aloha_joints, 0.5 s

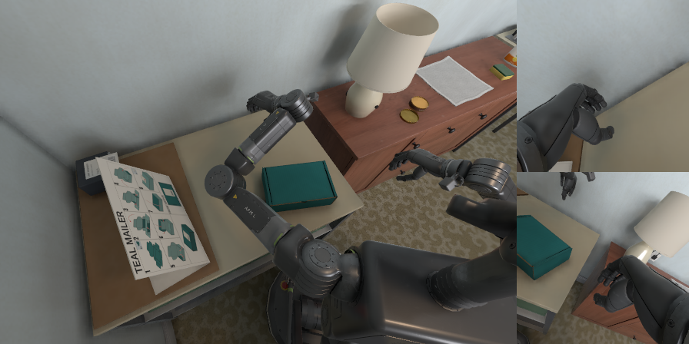R joints 72 36 -44 132 63 -88 48, 414 -43 975, 4 24 -97, 82 54 17, 23, tips 15 28 124, 21 65 125, 4 66 125, -12 66 121, -28 68 109. L joints 78 56 -48 102 27 -107 60, 562 435 984, 9 28 -96, -70 -66 -26, 42, tips 15 -18 124, 21 -75 125, 4 -75 125, -12 -76 122, -27 -78 109. Torso joints 198. Base. Camera -48 357 1629, 49 6 -87, 18 -98 4
[1.355, 0.970, -0.836, 1.786, 0.472, -1.872, 1.044, 0.44, 0.015, -0.018, 0.124, 0.021, -0.075, 0.125, 0.004, -0.075, 0.125, -0.012, -0.076, 0.122, -0.027, -0.078, 0.109, 1.260, 0.622, -0.759, 2.303, 1.097, -1.540, 0.840, 0.24, 0.015, 0.028, 0.124, 0.021, 0.065, 0.125, 0.004, 0.066, 0.125, -0.012, 0.066, 0.121, -0.028, 0.068, 0.109, 0.198, 0.000, 0.000, 0.000]

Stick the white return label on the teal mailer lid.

[1.285, 0.910, -0.629, 1.821, 0.377, -1.954, 0.927, 0.44, 0.015, -0.018, 0.124, 0.021, -0.074, 0.125, 0.004, -0.075, 0.125, -0.012, -0.075, 0.122, -0.027, -0.078, 0.109, 1.315, 0.596, -0.724, 2.331, 1.120, -1.602, 0.869, 0.23, 0.015, 0.028, 0.124, 0.021, 0.066, 0.125, 0.004, 0.066, 0.125, -0.012, 0.066, 0.121, -0.028, 0.068, 0.109, 0.177, 0.000, 0.000, 0.000]
